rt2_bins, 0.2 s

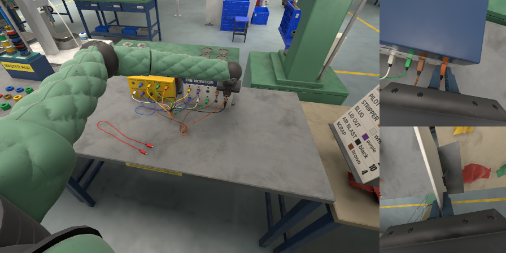R 775 -479 379, -3 20 -98, 13 -97 -20, 4. L 959 105 115, 49 7 -87, 13 -99 0, 12. Base. Head 19 45. Camera 145 23 669, 66 24 -71, 33 -94 -1

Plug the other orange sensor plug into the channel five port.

0 128 128 128 128 128 128 255 128 128 128 128 128 128 197 128 128 128 128 128
